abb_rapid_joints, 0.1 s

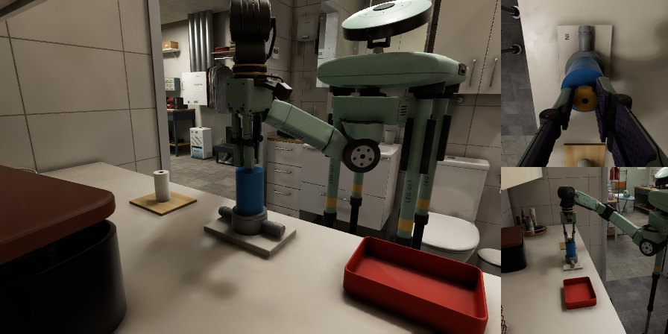R joints 51 113 -66 88 -66 113 -51, 703 -18 172, 0 0 -100, 99 14 0, 25. Torso joints 601. Base. Camera 1092 362 297, -69 -67 -26, -70 72 0
MoveAbsJ [51.0,113.0,-65.9,87.6,-65.8,113.1,-51.3], vmax, fine, tool0;
g_MoveTo 25.1;
Set_torso [601.2];
Set_base [0.0,0.0,0.0];

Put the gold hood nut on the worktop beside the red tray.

MoveAbsJ [50.9,112.9,-65.8,87.6,-65.9,113.2,-52.0], vmax, fine, tool0;
g_MoveTo 18.8;
Set_base [0.0,0.1,0.0];
